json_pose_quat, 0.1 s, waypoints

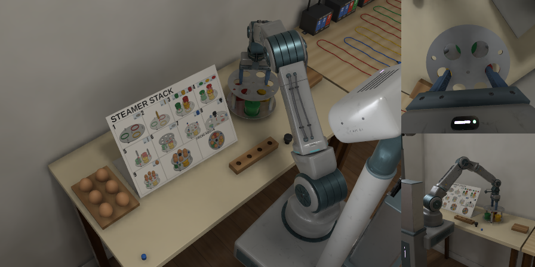R 539 -311 122, 0 -1 -100, 76 65 -1, 85. Base. Camera -162 700 1187, 46 -48 -75, -72 -70 0
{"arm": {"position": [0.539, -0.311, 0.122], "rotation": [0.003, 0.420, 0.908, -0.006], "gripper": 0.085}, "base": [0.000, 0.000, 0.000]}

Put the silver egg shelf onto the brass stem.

{"arm": {"position": [0.539, -0.311, 0.119], "rotation": [0.003, 0.420, 0.907, -0.006], "gripper": 0.075}}
